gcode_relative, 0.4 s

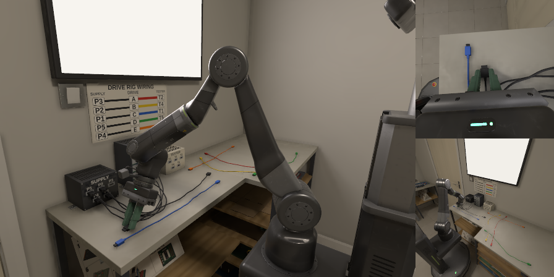R 481 274 16, -2 50 -86, 100 4 0, 19. Base. Camera -85 652 459, 56 -79 -25, -81 -59 2

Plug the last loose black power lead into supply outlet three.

G91 G1 X13.7 Y-6.8 Z27.3 A-0.1 B0.2 C-9.1 S0.0
